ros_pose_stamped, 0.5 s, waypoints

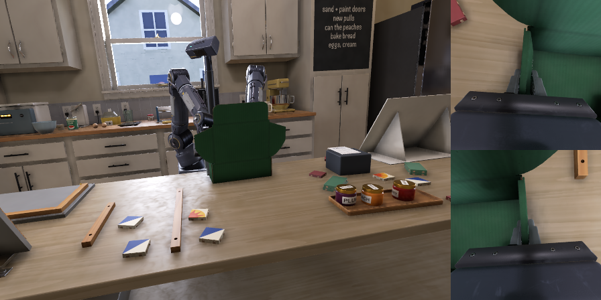R 518 -104 848, 51 -1 -86, 1 -100 1, 9. L 517 115 852, 51 -2 -86, 1 -100 3, 21. Base. Camera 1424 -219 1142, -96 19 -22, 21 98 -6
right_pose: {position: {x: 0.5178, y: -0.1045, z: 0.8477}, orientation: {x: 0.965, y: 0.005, z: 0.262, w: 0.006}}
right_gripper: {position: 0.0092}
left_pose: {position: {x: 0.5168, y: 0.1150, z: 0.8520}, orientation: {x: 0.964, y: 0.006, z: 0.265, w: 0.013}}
left_gripper: {position: 0.0208}
base: {forward: 0.0000, left: 0.0000, turn_left: 0.000}

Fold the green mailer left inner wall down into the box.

right_pose: {position: {x: 0.5169, y: -0.1050, z: 0.8436}, orientation: {x: 0.966, y: 0.007, z: 0.259, w: 0.010}}
right_gripper: {position: 0.0066}
left_pose: {position: {x: 0.5159, y: 0.1204, z: 0.8348}, orientation: {x: 0.966, y: 0.003, z: 0.260, w: 0.000}}
left_gripper: {position: 0.0078}
base: {forward: 0.0000, left: 0.0001, turn_left: 0.000}
